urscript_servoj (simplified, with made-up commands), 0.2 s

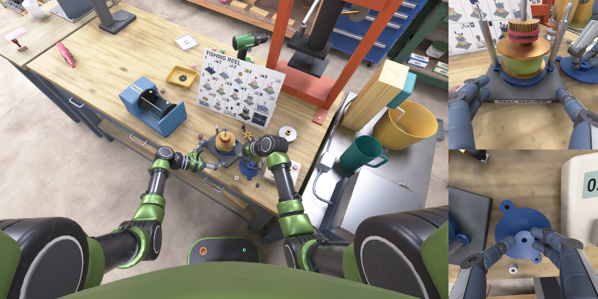R joints -6 -3 95 32 -71 121, 470 -127 930, -2 -3 -100, -49 -87 4, 23, tips 0 -20 144, 12 19 146, -12 20 146. L joints 1 5 66 66 -88 -6, 528 31 934, 57 -69 -45, -80 -60 -8, 109, tips 0 64 145, 12 -63 147, -12 -62 146. Torso joints 816. Base. Camera 93 -3 1802, 46 -1 -89, -2 -100 0
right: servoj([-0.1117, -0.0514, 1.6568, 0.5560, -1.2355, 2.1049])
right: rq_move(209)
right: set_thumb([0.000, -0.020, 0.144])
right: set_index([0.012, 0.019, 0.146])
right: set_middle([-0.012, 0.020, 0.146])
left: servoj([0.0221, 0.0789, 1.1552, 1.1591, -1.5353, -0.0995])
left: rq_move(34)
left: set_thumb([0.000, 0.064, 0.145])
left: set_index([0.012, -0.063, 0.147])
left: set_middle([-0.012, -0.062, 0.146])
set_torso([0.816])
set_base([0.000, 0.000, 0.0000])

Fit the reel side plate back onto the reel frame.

right: servoj([-0.1022, -0.0280, 1.7679, 0.5853, -1.4140, 2.0742])
right: rq_move(239)
right: set_thumb([0.000, -0.005, 0.138])
right: set_index([0.012, 0.006, 0.142])
right: set_middle([-0.012, 0.007, 0.142])
left: servoj([0.0202, 0.0826, 1.1326, 1.1357, -1.5256, -0.1049])
left: set_index([0.012, -0.063, 0.146])
left: set_middle([-0.012, -0.063, 0.146])
set_torso([0.815])
set_base([0.000, 0.000, -0.0001])
